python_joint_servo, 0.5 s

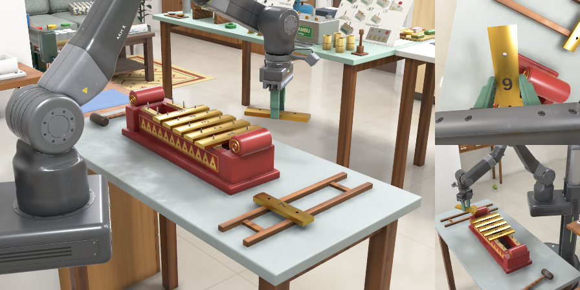R joints -29 48 68 0 64 62, 607 232 956, 1 -1 -100, -54 -84 0, 37. Torso joints 476. Base. Camera 187 -1141 1441, 18 91 -37, 98 -19 -1
arm.servo_j([-0.514, 0.834, 1.187, -0.009, 1.116, 1.087])
arm.gripper.move(0.037)
torso.move(0.476)
base.move(0.000, 0.000, 0.000)

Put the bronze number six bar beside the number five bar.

arm.servo_j([-0.728, 0.783, 1.278, -0.002, 1.078, 0.946])
arm.gripper.move(0.000)
